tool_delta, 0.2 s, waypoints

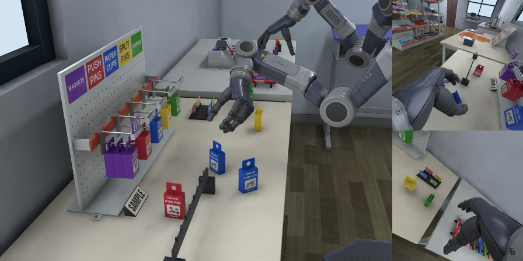R 286 406 1631, 0 100 0, -98 0 22, 96, tips 15 -12 123, 21 106 124, 4 106 125, -13 107 122, -28 104 102. L 45 451 1083, -63 70 -33, -46 0 89, 59, tips 15 -9 125, 24 -84 126, 6 -84 126, -10 -40 66, -22 -39 59. Base. Camera 1388, -1 40 92, 100 3 0

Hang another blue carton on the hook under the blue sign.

R500500500500500500500t500500500 L474493487508499492501t500500500i500500500m500500500r500499499l501500499 B500500500
